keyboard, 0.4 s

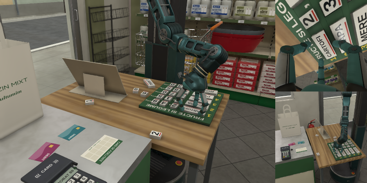R 234 460 831, 0 100 0, 100 0 3, 70, tips 0 -41 152, 39 23 153, -38 22 153. Base. Camera 500, 0 42 91, 100 0 0

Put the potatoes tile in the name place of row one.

> a1 r18 s2 x3 index -2 -1 0
